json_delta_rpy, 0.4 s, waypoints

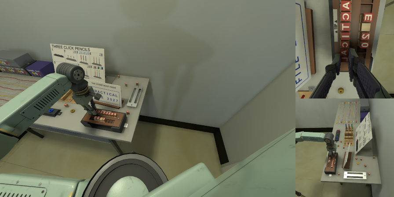R 667 109 861, 0 4 -100, -83 56 2, 15. Base. Camera 227 -32 1346, 61 -27 -75, -41 -91 0

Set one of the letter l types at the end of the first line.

{"arm": {"position": {"x": 0.8, "y": 1.8, "z": -2.0}, "rotation": {"roll": -1.9, "pitch": -0.1, "yaw": 0.0}, "grip": 0.00}, "base": {"forward": 0.0, "left": -0.1, "turn_left": 0.0}}
